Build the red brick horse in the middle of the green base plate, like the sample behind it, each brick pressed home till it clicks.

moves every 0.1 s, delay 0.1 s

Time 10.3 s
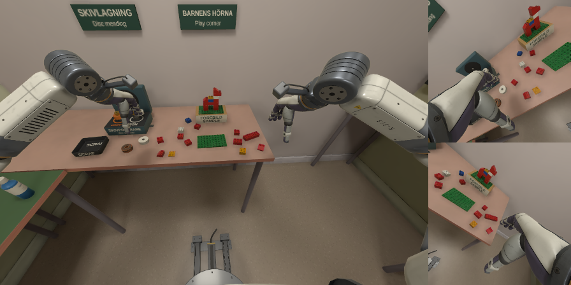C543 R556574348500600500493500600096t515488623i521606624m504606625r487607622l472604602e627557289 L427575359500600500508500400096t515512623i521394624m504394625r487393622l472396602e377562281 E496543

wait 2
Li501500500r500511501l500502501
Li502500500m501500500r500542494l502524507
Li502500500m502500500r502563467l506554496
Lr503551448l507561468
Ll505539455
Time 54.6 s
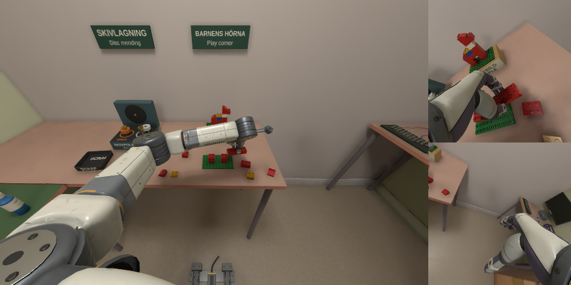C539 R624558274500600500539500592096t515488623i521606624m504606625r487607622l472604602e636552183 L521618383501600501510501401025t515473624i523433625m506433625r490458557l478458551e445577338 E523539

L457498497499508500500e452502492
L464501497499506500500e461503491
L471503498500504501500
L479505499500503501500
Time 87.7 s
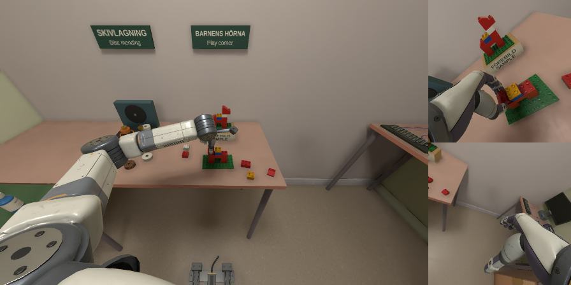C539 R624558274500600500539500592096t515488623i521606624m504606625r487607622l472604602e636552183 L497616381500600500503500400025t516472624i524432625m508432625r490458556l478458551e418577331 E523539

L500500500
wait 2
L501501501
L502503501
L503503501
L502503500
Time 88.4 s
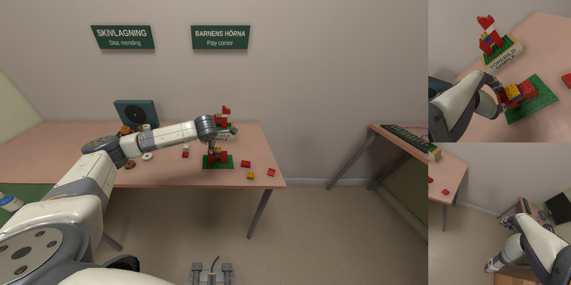C539 R624558274500600500539500592096t515488623i521606624m504606625r487607622l472604602e636552183 L498617381500600500503500400025t516472624i524432625m508432625r490458556l478458551e418577331 E523539

L501504500
L500505500
L500504500
hold
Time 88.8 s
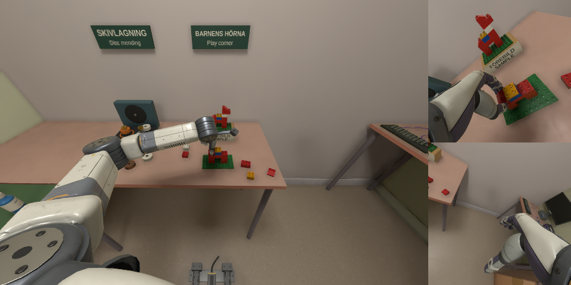C539 R624558274500600500539500592096t515488623i521606624m504606625r487607622l472604602e636552184 L498618381500600500503500400025t516472624i524432625m508432625r490458556l478458551e419578332 E523539

hold
L500507500
L500510500
L500513500
L500516500
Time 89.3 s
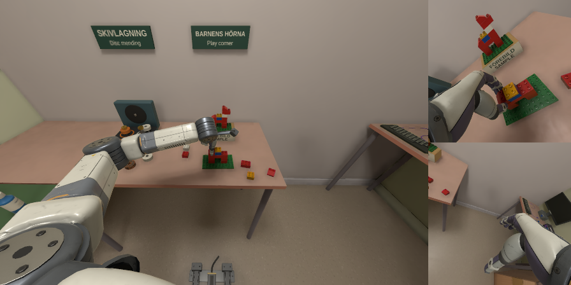C539 R624558274500600500539500592096t515488623i521606624m504606625r487607622l472604602e636552184 L498618382501600501503501400025t516472624i524432625m508432625r490458556l478458551e419578332 E523539

hold
hold
hold
L500506500t503469488i498516496m498515495r500499500
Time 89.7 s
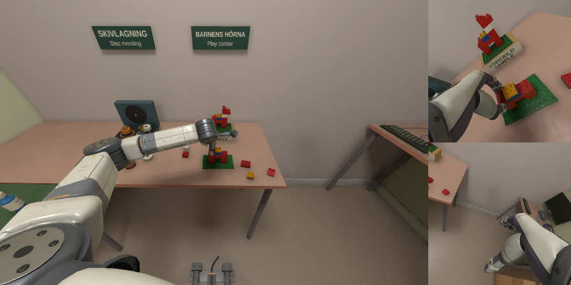C539 R624558274500600500539500592096t515488623i521606624m504606625r487607622l472604602e636552184 L498619382501600501503501400025t515472624i524432625m508432624r490458556l478458551e419579332 E523539

L500500500t501489497i499505499m499505499
L500500500t500501500i500499500m500499500r500501500
L500500500t500503500i500497500m501497500r500501500
Lt500503500i500496500m501496500
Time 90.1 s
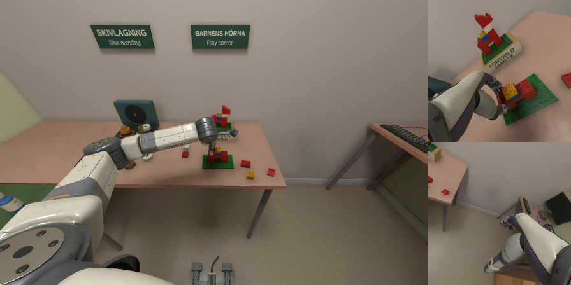C539 R624558274500600500539500592096t515488623i521606624m504606625r487607622l472604602e636552183 L498618381500600500503500400030t515475624i524430625m507430625r490458556l478458551e419578331 E523539

hold
Lt500504500i500499500m500499500r500500501l500500501
L500499500t500507500i500496500m499497500r500500503l500502504
L500492500m499497500r500501503l500501503
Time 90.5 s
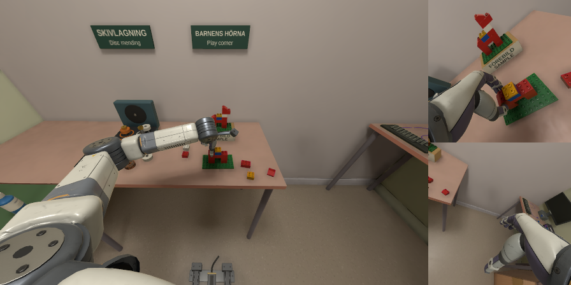C539 R624557274500600500539500592096t515488623i521606624m504606625r487607622l472604602e636552183 L498618381500600500503500400037t515479624i524427625m507427625r490458557l478459552e419578331 E523539

L499484500500499500500m499497500r500501507l501502505
L495480502500496500500r500501505l501500503
L490482503500491500500r500500504l500500503
L485488505500486500500r500500502l500500502
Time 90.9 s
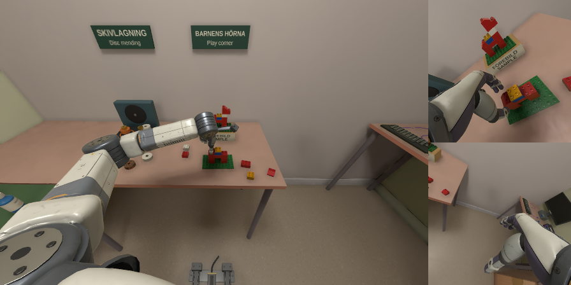C539 R624558274500600500539500592096t515488623i521606624m504606625r487607622l472604602e636552183 L496612382500600500508500400044t515483624i524424625m507424625r490460564l478460557e419576332 E523539

L482494506500482500500r500500502
L481499506500481500500r500500502e501497501
L482501506500480500500l501500501e503497502
L482502506500480501500
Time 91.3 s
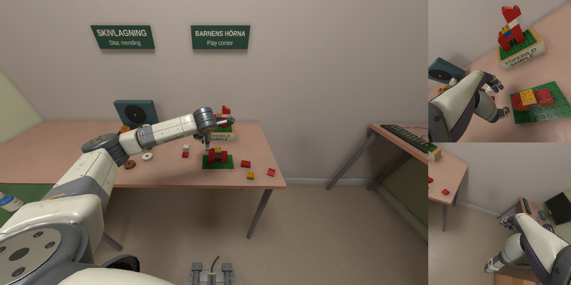C539 R624558274500600500539500592096t515488623i521606624m504606625r487607622l472604602e636552183 L489610384501600500533500406044t515483624i524424625m506424625r490460566l478460558e419575332 E523539

L483503506500480501500
L483503506500480500500
L483504505499481500500
L483505505499481500500
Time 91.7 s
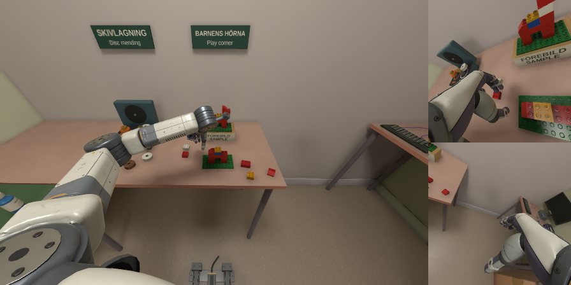C539 R624557274500600500539500592096t515488623i521606624m504606625r487607622l472604602e636552183 L481612386500600500560499420044t515483624i524424625m506424625r490459566l479460559e420576333 E523539

L484505505500480500500
L484505505500480501500
L484505505500480501500e503496502
L484505505500480500500e502491503
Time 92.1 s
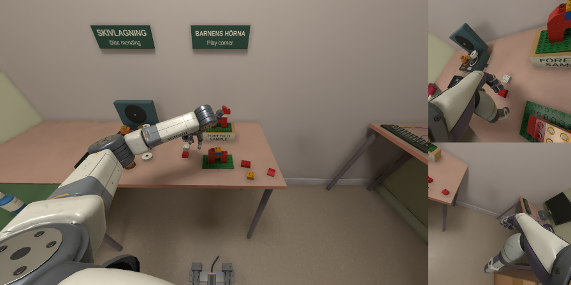C539 R624558274500600500539500592096t515488623i521606624m504606625r487607622l472604602e636552183 L476614388500600500577500436044t515483624i524424625m506424625r490459566l479460559e422577333 E523539

L484505506500480500500e502487504
L483507505500480500500e502487504
L483507506500481500500e501484504
L483508505500480500500e502485504
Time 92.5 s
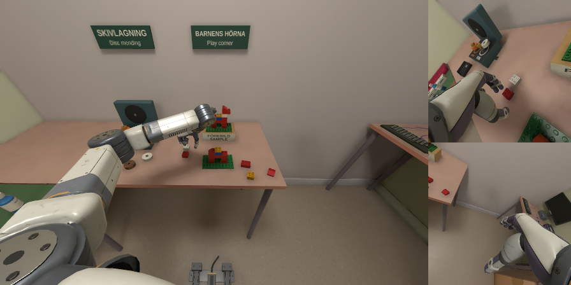C539 R624558274500600500539500592096t515488623i521606624m504606625r487607622l472604602e636552183 L469616390500600500591500459044t515483624i524424625m506424625r490459566l479460559e423572335 E523539

L483508505500480500500e503490503
L484511505500480501500e506495503
L486514505500482500500e505498502
L490516504500487500500e506498503
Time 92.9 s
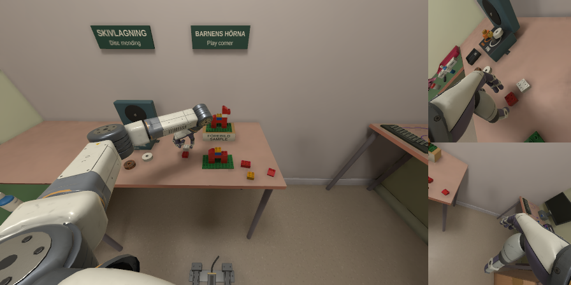C539 R624558274500600500539500592096t515488623i521606624m504606625r487607622l472604602e636552183 L463620392500600500599500485044t515483624i524424625m506424625r490459566l479460559e424569336 E523539

L494515502500492500500e504498502
L497509500e503497502
hold
L500500500
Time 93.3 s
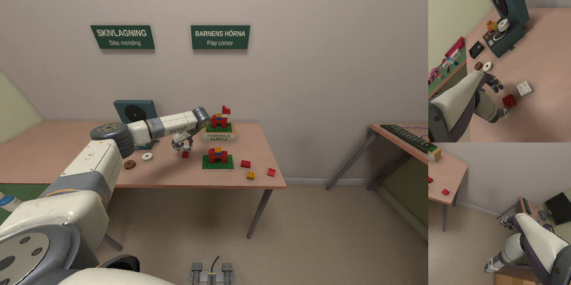C539 R624558274500600500539500592096t515488623i521606624m504606625r487607622l472604602e636552183 L461624392500600500600500492044t515483624i524424625m506424625r490459566l479460559e425568336 E523539

hold
hold
L501508499e500499500
L502516498t500499500e502498501
L501520499t500495500i499503500m500502500r500500499
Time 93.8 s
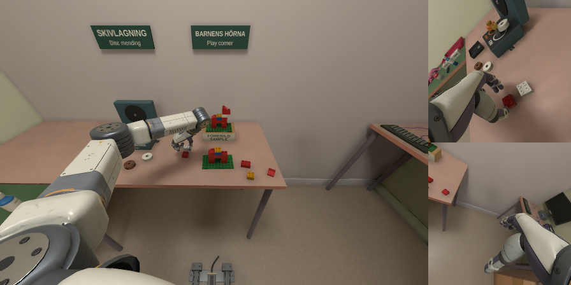C539 R624558274500600500539500592096t515488623i521606624m504606625r487607622l472604602e636552183 L461627392500600500600500492044t515483624i524424625m506424625r490459566l479460559e425567336 E523539

L500518500i500505500m500504500r500501500
L500515500i500505500m500505500
L500510500t500497500i500505500m500505500
Lt500497500i500505500m500505500
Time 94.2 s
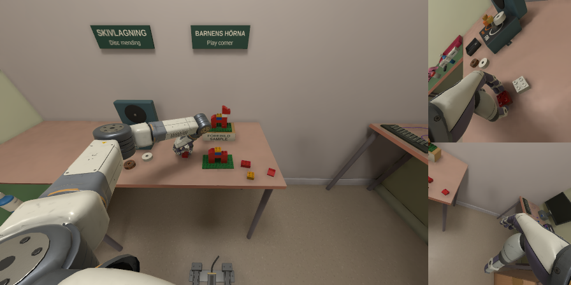C539 R624557274500600500539500592096t515488623i521606624m504606625r487607622l472604602e636552183 L462633392500600500600500492034t515478624i524430625m506429625r490460566l479460559e426569336 E523539

Li500505500m500505500r500499500
Lt500497500i500505500m500505500
Lt500501500i499500500m500502500
Lt501484497i499507498m500506498r500500499l500500499
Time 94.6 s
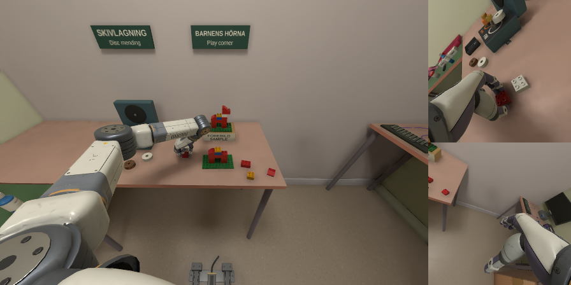C539 R624557274500600500539500592096t515488623i521606624m504606625r487607622l472604602e636552183 L462633392500600500600500492029t515478624i524434626m506433625r490460566l479460559e426570336 E523539

Lt503468489i498514495m499513494r500500497l500500497
Lt505458482i498521492m499519491
L500497500r500500497
L500490500t504460482i497522492m499521491r500500497l501499498
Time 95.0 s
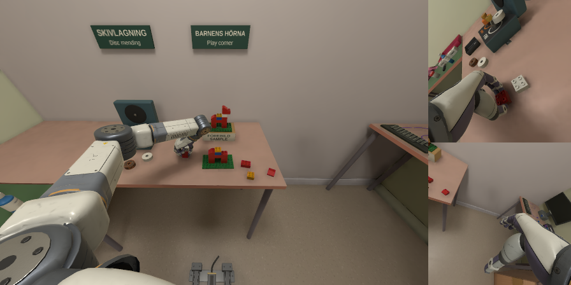C539 R624558274500600500539500592096t515488623i521606624m504606625r487607622l472604602e636552183 L462633392500600500600500492025t515474624i524434625m507434625r490460563l479460556e426569336 E523539

L502481500500504500500l501499498
L505474499500510500500r500500497l500499498
L510470498500516500500
L515471497500519500500t505460482m498521490r500499497l500500498
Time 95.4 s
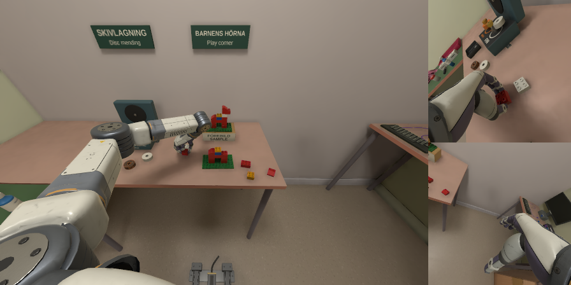C539 R624558274500600500539500592096t515488623i521606624m504606625r487607622l472604602e636552183 L463625392500600500599500484025t515474624i524434625m507434625r490460560l479459554e424566336 E523539

L519474496500520500500e496485500
L522479496499520500500r500499498l500499498e500487501
L524481496500520500500e501489501
L525485495500520500500r499499498e503490502
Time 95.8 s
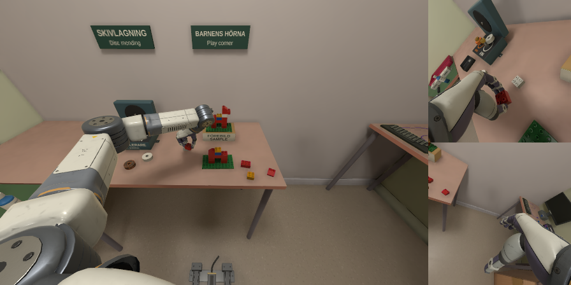C539 R624558274500600500539500592096t515488623i521606624m504606625r487607622l472604602e636552183 L472615390500600500589500455025t515474624i524434625m507434625r490459557l478458552e423561336 E523539

L526487495500520500500e502493501
L526489494500520500500e505495502
L527489495500520500500e505494502
L526491494500520500500
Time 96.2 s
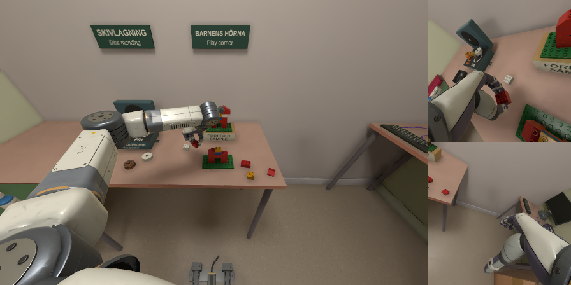C539 R624558274500600500539500592096t515488623i521606624m504606625r487607622l472604602e636552183 L482610388500600500573500432025t515474624i524434625m507434625r490458556l478458551e425558337 E523539

L527491495500520499500
L527491495500520499500
L527492495500520500500
L527492494500520500500
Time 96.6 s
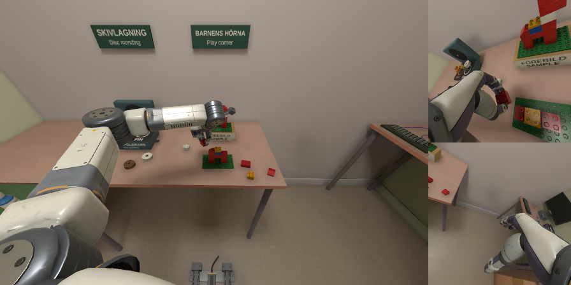C539 R624557274500600500539500592096t515488623i521606624m504606625r487607622l472604602e636552184 L491607386500600500555500417025t515474624i524434625m507434625r490458556l478458551e427556338 E523539

L528492494500520500500
L529493495500519499500e508494502
L530495494500520499500
L531498494500520500500
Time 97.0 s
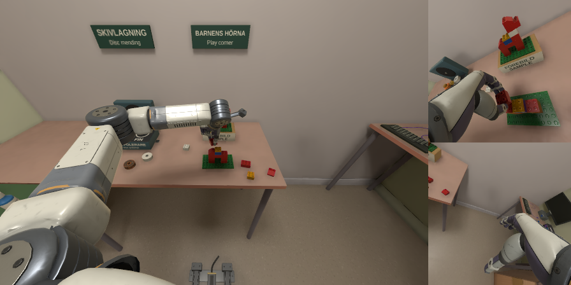C539 R624557274500600500539500592096t515488623i521606624m504606625r487607622l472604602e636552183 L503604384500600500531500405025t515474624i524434625m507434625r490458556l478458551e430554339 E523539

L529504494500519500500
L525512495500517500500
L516519497500512499500t506460481r500499500l500500499
L508523498500506499500
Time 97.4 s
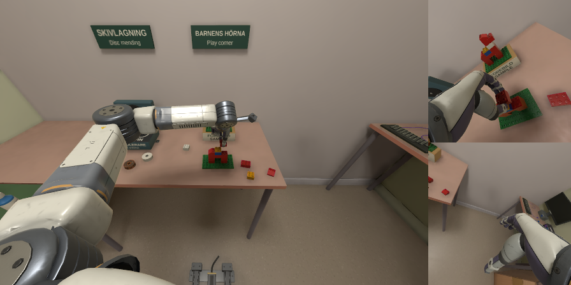C539 R624557274500600500539500592096t515488623i521606624m504606625r487607622l472604602e636552183 L514608382500600500504500400025t515474624i524434625m507434625r490458556l478458551e433557339 E523539

L502522500
L501517500
L500511500500500500500
Le500499500
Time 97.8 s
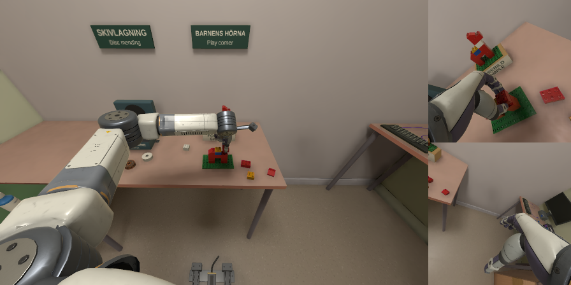C539 R624557274500600500539500592096t515488623i521606624m504606625r487607622l472604602e636552183 L515614382500600500503500400025t516474624i524434625m507434625r490457556l478458551e433560339 E523539

hold
hold
hold
L498501500500501500500
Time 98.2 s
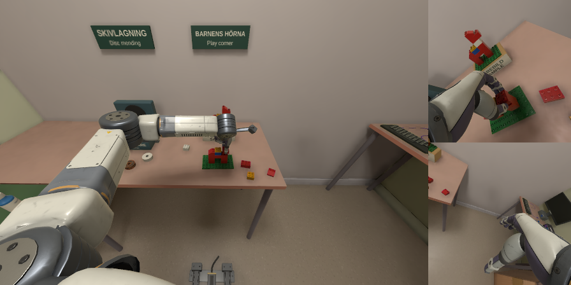C539 R624558274500600500539500592096t515488623i521606624m504606625r487607622l472604602e636552183 L515615382500600500503500400025t516474624i524434625m507434625r490457556l478458551e433560339 E523539

L496502499
L496503499500501500500
L497503500
L499504500
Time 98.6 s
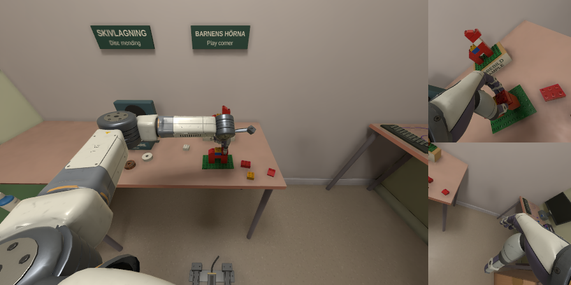C539 R624558274500600500539500592096t515488623i521606624m504606625r487607622l472604602e636552183 L514616382500600500502500400025t516474624i524434625m507434625r490457556l478458551e432560339 E523539

L500505500
hold
L500503500
hold
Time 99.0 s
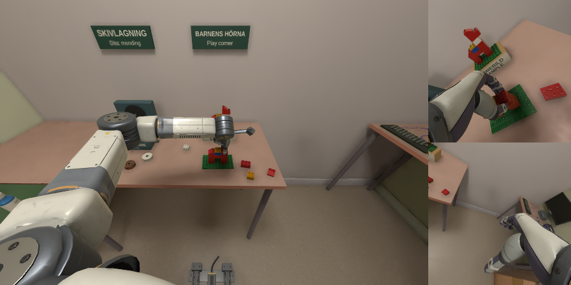C539 R624558274500600500539500592096t515488623i521606624m504606625r487607622l472604602e636552183 L513617382500600500501500400025t516474624i524434625m507434625r490457556l478458551e432561339 E523539

hold
L500507500
L500510500
L500513500
L500516500
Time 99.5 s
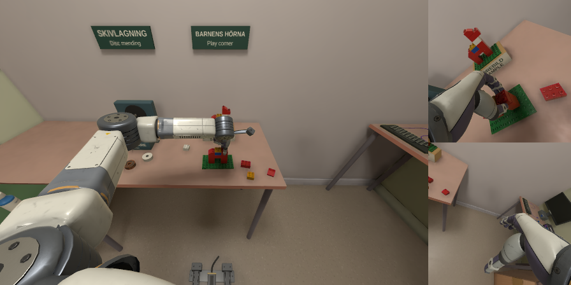C539 R624558274500600500539500592096t515488623i521606624m504606625r487607622l472604602e636552184 L513618382501600501501501400025t516474624i524434625m507434625r490457556l478458551e432562340 E523539

hold
hold
hold
L500506500t503469489i498517495m499515494
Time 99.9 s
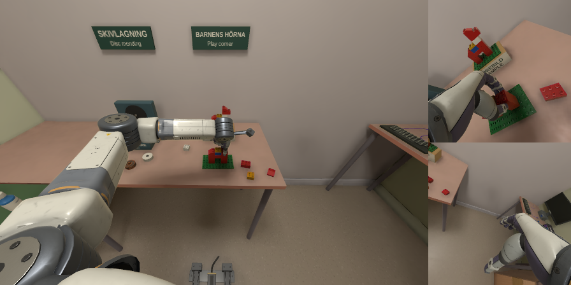C539 R624558274500600500539500592096t515488623i521606624m504606625r487607622l472604602e636552184 L514618383501600501502501400025t516474624i524434625m507434625r490457556l478458551e432562340 E523539

L500500500t501489498i499506499m499505499
L500499500t500501500i500499500m500499500
Lt500503500i500497500m500497500
Lt500504499i500495499m500495499
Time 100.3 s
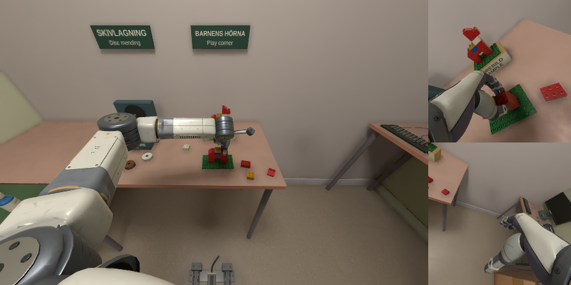C539 R624558274500600500539500592096t515488623i521606624m504606625r487607622l472604602e636552183 L513618382500600500502500400030t516477624i524432625m507432625r490457556l478458551e432561339 E523539

Lt500503500i500495500m500495500r500501502l501502504
Lt500501500i500497500r500502506l500501503
L500499500t500504501i500494501m500495501r500501504l501502506
L500492500i500496500l500501503
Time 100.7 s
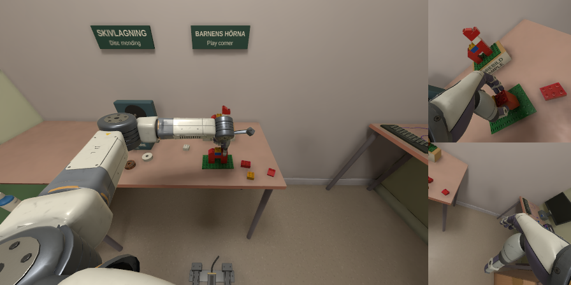C539 R624558274500600500539500592096t515488623i521606624m504606625r487607622l472604602e636552183 L513618382500600500501500400038t515480624i524427625m507427625r490459561l478460554e432561339 E523539

L499484500m499497500r500500502l500500502
L496477502500501500500l500500502e497486500
L491476505r500500502
L481481510500501500500r500500502
